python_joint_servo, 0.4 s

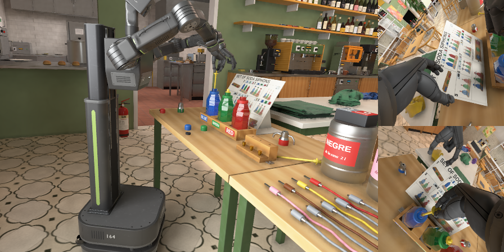R joints 124 3 -106 88 101 -55 48, 479 141 1040, -6 -6 -100, 78 62 -8, 5, tips 11 28 106, 18 45 105, 3 45 104, -8 34 53, -18 33 48. L joints 122 66 -106 100 96 -65 13, 543 302 1052, 0 0 -100, -93 36 0, 63, tips 13 -2 105, 20 -77 105, 5 -77 105, -8 -34 55, -18 -33 50. Torso joints 638. Base. Camera 452 -1272 1123, -7 96 -28, 99 9 5
right.servo_j([2.161, 0.051, -1.852, 1.539, 1.758, -0.966, 0.831])
right.gripper.move(0.005)
right.move_thumb(0.011, 0.028, 0.106)
right.move_index(0.018, 0.045, 0.105)
right.move_middle(0.003, 0.045, 0.104)
right.move_ring(-0.008, 0.034, 0.053)
right.move_little(-0.018, 0.033, 0.048)
left.servo_j([2.122, 1.155, -1.851, 1.746, 1.682, -1.129, 0.234])
left.gripper.move(0.063)
left.move_thumb(0.013, -0.002, 0.105)
left.move_index(0.020, -0.077, 0.105)
left.move_middle(0.005, -0.077, 0.105)
left.move_ring(-0.008, -0.034, 0.055)
left.move_little(-0.018, -0.033, 0.050)
torso.move(0.638)
base.move(0.000, 0.000, 0.000)

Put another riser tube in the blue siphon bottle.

right.servo_j([2.092, 0.032, -1.945, 1.605, 1.625, -0.857, 0.950])
right.gripper.move(0.000)
right.move_thumb(0.012, 0.035, 0.104)
right.move_index(0.018, 0.041, 0.103)
right.move_middle(0.004, 0.042, 0.103)
right.move_ring(-0.008, 0.034, 0.052)
right.move_little(-0.017, 0.033, 0.048)
left.move_little(-0.017, -0.033, 0.050)
